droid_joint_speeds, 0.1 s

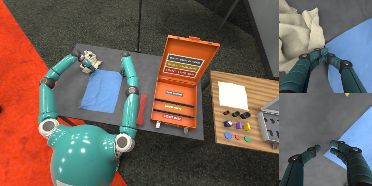R joints 127 30 -77 29 95 -97 -108, 694 -106 65, -2 1 -100, -71 70 2, 25, tips 0 -22 146, 12 20 146, -12 20 146. L joints 114 58 -68 61 -78 79 -85, 699 196 43, 16 -31 -94, -41 -89 22, 0, tips 0 1 145, 12 -2 145, -12 -6 147. Torso joints 318. Base. Camera -22 -301 1124, 46 4 -89, 17 -98 5

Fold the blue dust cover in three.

[0.01, -0.05, -0.01, -0.09, -0.01, 0.00, -0.04, 0.80, 0.000, 0.000, 0.000, 0.000, 0.000, 0.000, 0.000, 0.000, 0.000, 0.00, -0.02, 0.00, 0.02, -0.01, -0.01, 0.04, 1.00, 0.000, 0.000, 0.000, 0.000, 0.000, 0.000, 0.000, 0.000, 0.000, 0.000, 0.008, 0.020, 0.00]
